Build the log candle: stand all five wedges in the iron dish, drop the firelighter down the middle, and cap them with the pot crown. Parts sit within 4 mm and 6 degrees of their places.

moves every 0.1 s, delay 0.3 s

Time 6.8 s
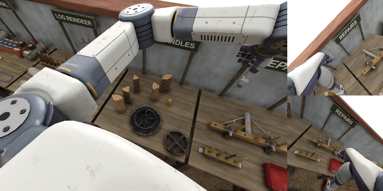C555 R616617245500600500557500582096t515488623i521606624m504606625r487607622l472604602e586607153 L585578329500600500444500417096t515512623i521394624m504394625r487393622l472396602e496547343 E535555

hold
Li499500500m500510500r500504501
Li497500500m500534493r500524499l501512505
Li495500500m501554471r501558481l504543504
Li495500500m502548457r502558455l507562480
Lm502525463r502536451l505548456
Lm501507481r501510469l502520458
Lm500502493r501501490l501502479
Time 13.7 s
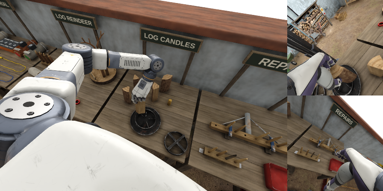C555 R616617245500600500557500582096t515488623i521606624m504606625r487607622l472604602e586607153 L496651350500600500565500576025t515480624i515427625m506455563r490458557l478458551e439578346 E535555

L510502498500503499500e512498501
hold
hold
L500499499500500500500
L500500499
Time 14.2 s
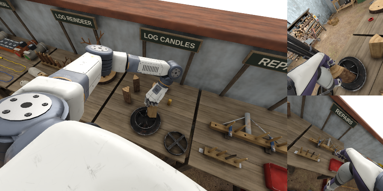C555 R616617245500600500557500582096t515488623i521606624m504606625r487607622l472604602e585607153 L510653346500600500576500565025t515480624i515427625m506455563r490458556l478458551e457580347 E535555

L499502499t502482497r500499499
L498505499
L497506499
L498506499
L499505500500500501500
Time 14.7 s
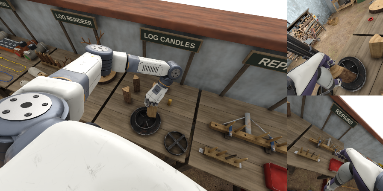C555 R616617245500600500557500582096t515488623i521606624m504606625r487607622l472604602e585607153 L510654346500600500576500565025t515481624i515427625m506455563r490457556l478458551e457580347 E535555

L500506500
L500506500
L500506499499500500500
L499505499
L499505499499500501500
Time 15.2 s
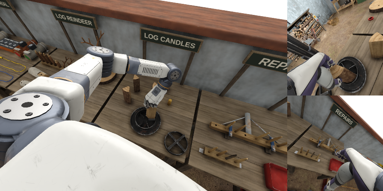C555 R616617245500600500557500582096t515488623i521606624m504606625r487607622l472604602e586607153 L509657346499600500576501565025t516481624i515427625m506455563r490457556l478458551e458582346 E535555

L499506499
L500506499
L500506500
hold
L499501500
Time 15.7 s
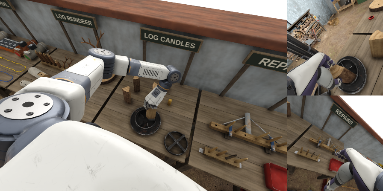C555 R616617245500600500557500582096t515488623i521606624m504606625r487607622l472604602e586607153 L509660345499600499576502565025t516481624i515427625m506455563r490457556l478458551e459583346 E535555

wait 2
L500500499t501490498i501509498
Lt500501500i500501500
Lt500502500i500498500
Lt500504500i500496500
Lt500505500i500494500m500501503r500501502l500501501
Li500496500m500501507r500503503l501503503
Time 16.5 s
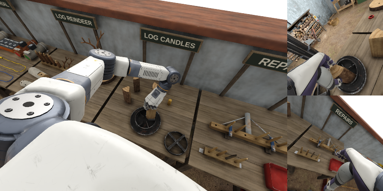C555 R616617245500600500557500582096t515488623i521606624m504606625r487607622l472604602e586607153 L509662345499600499576502565026t516482624i515426625m506455563r490457556l478458551e459584345 E535555

Lt500502500m500502507r500502506l500502505
Lm500500506r500501504
L500490500t499499500m500500505l500500502
L500473500501500499500r500500502l501500502
L499465503501495499500
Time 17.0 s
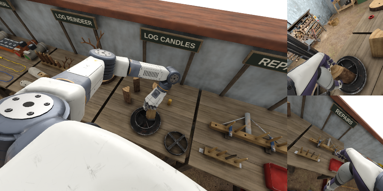C555 R616617245500600500557500582096t515488623i521606624m504606625r487607622l472604602e586607153 L509662345498600498576502565034t516487625i515420625m506457569r490460559l479461554e459584345 E535555

L497470506501488499500r500500502
L495482510501479499500r500500502l500500502
L494492514500472500500r500500502e482495501
L493499517500465500500t500501500i500499500r500500502e480497500
L493501519500462500500
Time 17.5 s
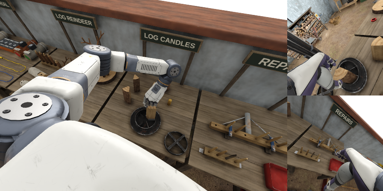C555 R616617245500600500557500582096t515488623i521606624m504606625r487607622l472604602e586607154 L509651346500600500571501570033t515486625i515420625m506457574r490460563l479461557e455580347 E535555

L492501519500461500500
L492500519500461500500
L492500519500460499500t500501500i500499500
L492500519500460499500
L492501519500461500500e471495494
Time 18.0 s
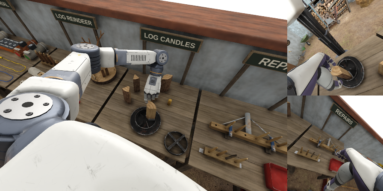C555 R616617245500600500557500582096t515488623i521606624m504606625r487607622l472604602e586607153 L506649354500600500523500597034t515487624i515420625m506457574r490460566l479461559e445579347 E535555

L492501519500461500500
L492501519501461500500t500501500i500499500
L492501518501460499500
L492500518500460499500
L492500519500460499500
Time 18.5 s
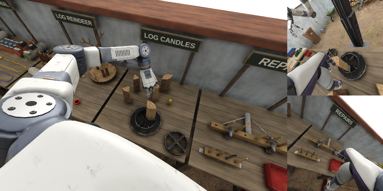C555 R616617245500600500557500582096t515488623i521606624m504606625r487607622l472604602e586607153 L502649363500600500457500590035t515488624i515419625m506457574r490460566l479461559e432578344 E535555

L492500519500461500500e474490490
L493501518500461500500e476488491
L492501518500460500500t501501500i500499500
L492501518500460500500
L492500519501460500500t500501500
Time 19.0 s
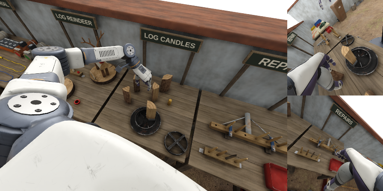C555 R616617245500600500557500582096t515488623i521606624m504606625r487607622l472604602e586607153 L498650372500600500410500544036t515488625i515418625m506457574r490460566l479461559e418576339 E535555

L493501519501461500500
L493501519500461500500
L494501517500462499500
L494502517500462499500t500501500i500499500e496507495
L494503517500462500500
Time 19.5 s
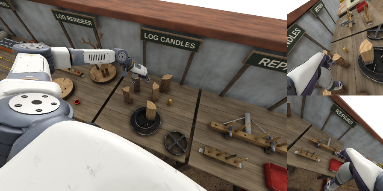C555 R616617245500600500557500582096t515488623i521606624m504606625r487607622l472604602e586607153 L494650381499600500402499479037t515489625i515417625m506457574r490460566l479461559e409571335 E535555

L493504518500461500500
L493504519501460500500
L493506519501459500500
L493507519501459500500
L493507519500459500500
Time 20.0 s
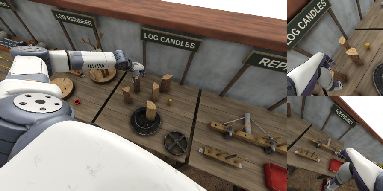C555 R616617245500600500557500582096t515488623i521606624m504606625r487607622l472604602e586607153 L491651390500600499434499425039t515490625i515416625m506457574r490460566l479461559e408573333 E535555

L493507518500460500500
L493507517500463501500e526517507
L494506514500468501500e525513507
L496504510500476501500
L498503505
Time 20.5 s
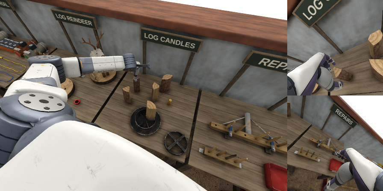C555 R616617245500600500557500582096t515488623i521606624m504606625r487607622l472604602e586607153 L487654399501600500495500400039t515490625i515416625m506457574r490460566l479461559e415582335 E535555

L500501502500496500500
hold
hold
L500508499t500498500i500502500
L500517500t500496500i500504500
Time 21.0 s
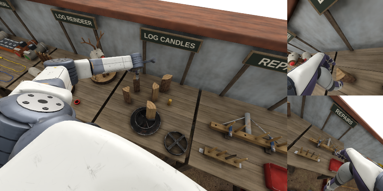C555 R616617245500600500557500582096t515488623i521606624m504606625r487607622l472604602e585607153 L485656403500600500529500404039t515490625i515416625m506457574r490460566l479461559e423587337 E535555

L499522500t500497500i500503500
L499520500t500495500i500505500r500500499
L499513499t500497500i500505500r500500501
L500506499t500496500i500505500r500500501
Lt500496500i500505500
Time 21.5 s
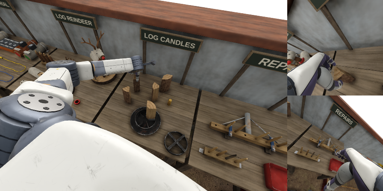C555 R616617245500600500557500582096t515488623i521606624m504606625r487607622l472604602e586607153 L485661403500600500528500404034t515487625i515420625m506457574r490460566l479461559e424589336 E535555

Lt500496500i500505500
Lt500500499i500501500
Lt500493499i500507499r500500499
Lt501486497i502514497m500500497r500500497l501500498
Lt501481497i502519496
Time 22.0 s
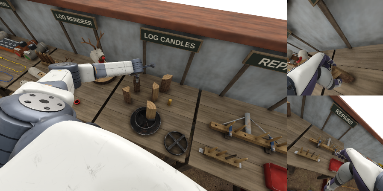C555 R616617245500600500557500582096t515488623i521606624m504606625r487607622l472604602e586607153 L485665403500600500528500404027t515483625i515426626m506457574r490460566l479461559e425590336 E535555

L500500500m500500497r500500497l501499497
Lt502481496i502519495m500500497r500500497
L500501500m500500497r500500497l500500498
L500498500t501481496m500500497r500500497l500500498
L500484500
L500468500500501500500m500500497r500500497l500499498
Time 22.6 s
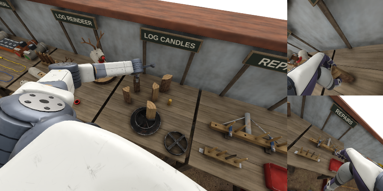C555 R616617245500600500557500582096t515488623i521606624m504606625r487607622l472604602e586607153 L485665403500600500528500404024t515481624i515427625m506457570r490460562l479460556e425590336 E535555

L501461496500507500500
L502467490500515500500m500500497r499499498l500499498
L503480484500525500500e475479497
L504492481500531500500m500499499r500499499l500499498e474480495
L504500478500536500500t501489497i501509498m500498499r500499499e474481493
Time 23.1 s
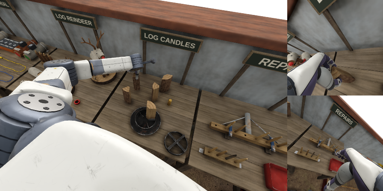C555 R616617245500600500557500582096t515488623i521606624m504606625r487607622l472604602e585607153 L485655402500600500526500403024t515481624i515428625m506457565r491460558l479460553e422586336 E535555

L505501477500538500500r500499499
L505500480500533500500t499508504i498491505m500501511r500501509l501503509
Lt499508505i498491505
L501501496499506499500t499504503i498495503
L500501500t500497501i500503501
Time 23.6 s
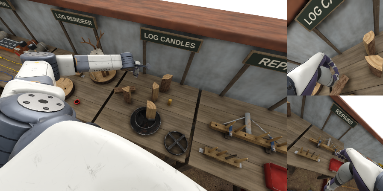C555 R616617245500600500557500582096t515488623i521606624m504606625r487607622l472604602e586607153 L487650393499600501474500403000t516460620i518448621m506455563r490458557l478458551e410577333 E535555

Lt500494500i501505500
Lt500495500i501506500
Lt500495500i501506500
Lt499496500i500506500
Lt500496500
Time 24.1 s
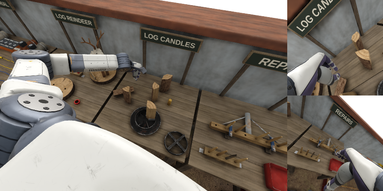C555 R616617245500600500557500582096t515488623i521606624m504606625r487607622l472604602e586607153 L488650390500600500459500409000t515465624i516442626m506457574r490460566l479461560e407575332 E535555

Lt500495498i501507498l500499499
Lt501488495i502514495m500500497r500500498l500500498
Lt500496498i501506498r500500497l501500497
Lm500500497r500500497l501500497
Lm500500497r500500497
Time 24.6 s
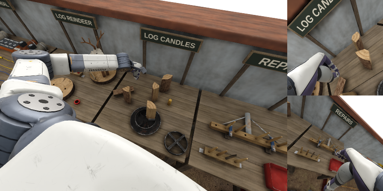C555 R616617245500600500557500582096t515488623i521606624m504606625r487607622l472604602e586607153 L488650391500600500459500409000t515460625i516448626m506457574r490460566l479461560e407575332 E535555

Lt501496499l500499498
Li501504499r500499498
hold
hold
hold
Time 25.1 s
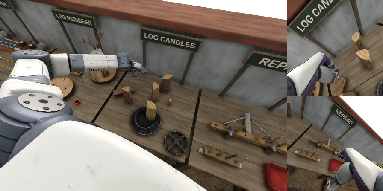C555 R616617245500600500557500582096t515488623i521606624m504606625r487607622l472604602e586607153 L488650391500600500459500409000t515460624i517449625m506457569r490460562l479461556e407575332 E535555

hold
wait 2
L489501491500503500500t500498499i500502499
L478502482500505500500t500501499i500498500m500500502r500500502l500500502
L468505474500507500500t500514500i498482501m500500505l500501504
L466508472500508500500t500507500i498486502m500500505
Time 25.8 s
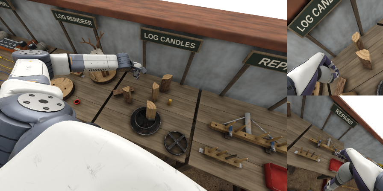C555 R616617245500600500557500582096t515488623i521606624m504606625r487607622l472604602e586607153 L488650391500600500459500409000t515460624i517449626m506457569r490459561l479460555e407575332 E535555

L470513475500508500500t500512500i498484499r500500502
L478514482500506500500t500519500i499480499l500500501
L489510491t500520500i499479499r500500502l500500501
L496505497499501500500i500486500
Lr500500502
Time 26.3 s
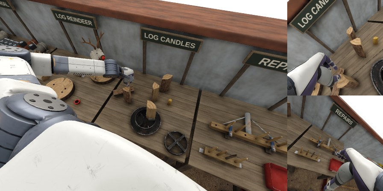C555 R616617245500600500557500582096t515488623i521606624m504606625r487607622l472604602e586607154 L475653380500600500449500414010t515471624i515435627m506457574r490459563l479461559e397567326 E535555

L500500500r500501501
hold
L500504500t500498500i500502499
L500513501
L500520500t500496500i500504499
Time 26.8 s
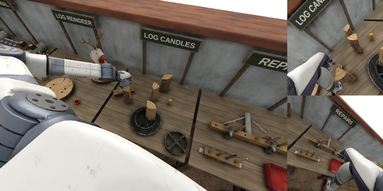C555 R616617245500600500557500582096t515488623i521606624m504606625r487607622l472604602e586607153 L472656377500600500447500415040t515491624i515415626m506457574r490460566l479461560e395565325 E535555

L500521501t500495500i500504500
L500516500i500505500
L499509500t500496500i500505500
Lt500496500i500505500
L500500500i500504500
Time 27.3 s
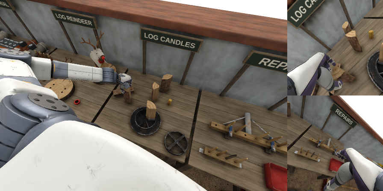C555 R616617245500600500557500582096t515488623i521606624m504606625r487607622l472604602e586607153 L472663377500600499447500415033t515486624i515420625m506457574r490460566l479461560e397569325 E535555

Lt501496500i500504500
Lt501500500i500501500
Lt501493499i501507499m500500499r500500499l500500499
Lt501486498i502514498m500500497r500500497l501500497
L500500500t501482496i502518496
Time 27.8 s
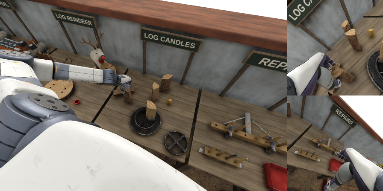C555 R616617245500600500557500582096t515488623i521606624m504606625r487607622l472604602e586607153 L472664377500600500447500415027t515482624i515425625m506457574r490460566l479461560e397570325 E535555

Lm500500497r500500497l501499497
Lt501481496i502518496m500500497r500500497l501500497
Lm500500497l500500498
L500501500m500500497r500500497l500500498
Lm500500497l500500498
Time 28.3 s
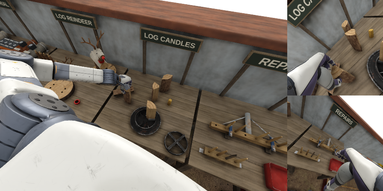C555 R616617245500600500557500582096t515488623i521606624m504606625r487607622l472604602e586607153 L472664377500600500447500415024t515481624i515427625m506457570r491460562l479461556e397570325 E535555

L500491500m500500497r499499497l500499498
L501474499
L505462493501499500500m500499497l500499499
L511463480500496500500
L520475464500493500500r500499499l500499499
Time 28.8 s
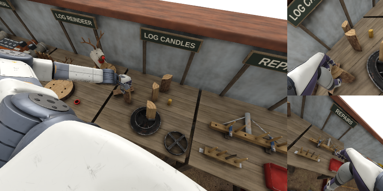C555 R616617245500600500557500582096t515488623i521606624m504606625r487607622l472604602e586607153 L472662377500600499447499415024t515481624i516427625m506457566r490460558l479460553e397570325 E535555

L528488451500491500500
L534497443500489500500
L535501440500488500500t502481496m500499500r500498499e519533508
L534503440500488500500
L534503440500488500500
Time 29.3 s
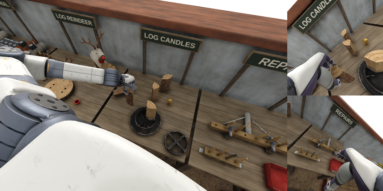C555 R616617245500600500557500582096t515488623i521606624m504606625r487607622l472604602e586607154 L481650363500600500456500410025t515481624i516427625m506456563r490459557l478459551e395566324 E535555

L530505445499489500500
L525506454499491501500
L516506469500494501500
L507504485
L501502496
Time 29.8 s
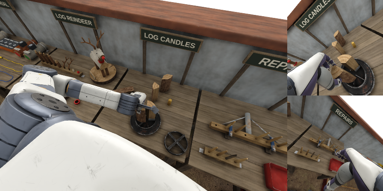C555 R616617245500600500557500582096t515488623i521606624m504606625r487607622l472604602e586607153 L497652335501600500474500403025t515481624i516427625m506455563r490457556l478459551e407586326 E535555

hold
hold
hold
L500501501499500499500
L500504502
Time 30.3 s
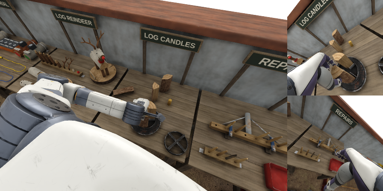C555 R616617245500600500557500582096t515488623i521606624m504606625r487607622l472604602e586607153 L500653329500600500478500403025t515481624i516427625m506455563r490457556l478459551e414595325 E535555

L499506503499501499500
L500506502500501499500
L499506501
L500506500
L500506500
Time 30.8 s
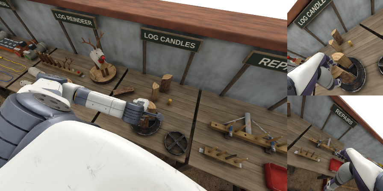C555 R616617245500600500557500582096t515488623i521606624m504606625r487607622l472604602e586607153 L500655330501600499477499403025t515481624i516427625m506455563r490457556l478459551e413595325 E535555

L501506500
L500506501501500499500
L500506501
L500506501e502500501
L501506500501500500500
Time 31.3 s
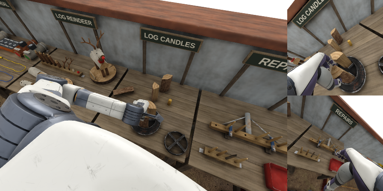C555 R616617245500600500557500582096t515488623i521606624m504606625r487607622l472604602e586607153 L500658330502600500477500403025t515481624i516427625m506455563r490457556l478459551e412595324 E535555

L501506501
L500504500
hold
L500500500
hold
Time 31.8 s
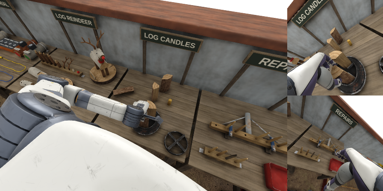C555 R616617245500600500557500582096t515488623i521606624m504606625r487607622l472604602e586607153 L500661330502600501477502403025t515481624i516427625m506455563r490457556l478459551e413596324 E535555

hold
Lt502487498i501513497
Lt500496500i500504500
Lt500501500i500499500
Lt500503500i500497500
L500501500t500504500i500495500
hold
Lm500501502r500501502l500501501
Lm500501505r500502504
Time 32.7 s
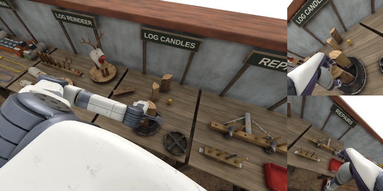C555 R616617245500600500557500582096t515488623i521606624m504606625r487607622l472604602e586607154 L500661330502600501477502403029t515484624i515424625m506455563r490457556l478459551e413596324 E535555

L500496500m500500506r500503505l501502505
L500484500i500499500m500500506r500501506l501501504
L498473503m500500505
L492473510500498499500m500501504r500499503l500500502
L484481519500496499500m500501503r500500502
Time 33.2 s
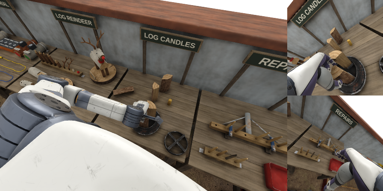C555 R616617245500600500557500582096t515488623i521606624m504606625r487607622l472604602e586607153 L500660330502600501477502403033t515486624i515421626m506455569r490460561l479461554e413596324 E535555

L475492529500494498500r500500502l500500502
L468499537500492497500
L464504542501491496500l500500502e473462497
L464504543501491496500r500501501
L464504542500491496500
